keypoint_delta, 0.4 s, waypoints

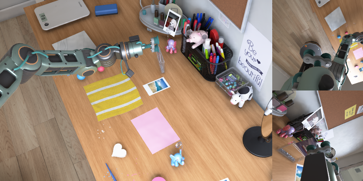R 23 833 840, 98 -6 18, -3 -99 -16, 0. L -489 583 831, 0 100 0, 94 0 -33, 40. Camera 1707, -5 79 61, 100 7 0

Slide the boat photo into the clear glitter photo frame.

R500506498500498500499498501 L500500500
